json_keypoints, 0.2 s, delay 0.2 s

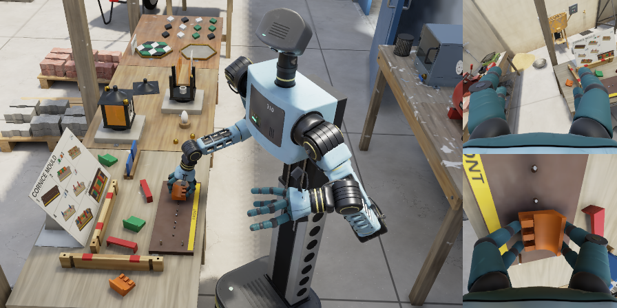R 302 -305 57, 21 -14 -97, 83 -50 25, 54, tips 19 -35 131, 19 36 131, -19 36 131, -19 -35 131. L 387 368 579, 82 -52 -24, -57 -75 -33, 112, tips 19 66 131, 19 -66 131, -19 -66 131, -19 66 131. Base. Camera 856 1014 1368, -41 -67 -62, -87 50 3
{"right": {"points": [277.4, -288.5, 172.8, 271.7, -286.4, 47.3, 333.1, -323.6, 65.8], "thumb": [18.6, -34.8, 130.7], "index": [18.6, 35.6, 131.0], "middle": [-18.6, 35.8, 131.0], "ring": [-18.6, -34.7, 131.0]}, "left": {"points": [288.2, 429.7, 607.4, 349.5, 318.1, 557.3, 424.3, 417.2, 600.9], "thumb": [18.6, 66.1, 131.0], "index": [18.6, -66.2, 131.0], "middle": [-18.6, -66.2, 131.0], "ring": [-18.6, 66.2, 131.0]}, "base": [0.0, 0.0, 0.000]}

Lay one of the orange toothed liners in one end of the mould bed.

{"right": {"points": [276.8, -288.7, 161.1, 277.3, -290.2, 37.5, 326.6, -320.1, 52.4], "thumb": [18.6, -20.1, 127.9], "index": [18.6, 12.3, 126.3], "middle": [-18.6, 12.2, 126.2], "ring": [-18.6, -11.4, 126.1]}, "left": {"points": [287.9, 429.7, 607.3, 349.4, 318.1, 557.2, 424.1, 417.3, 601.0]}}
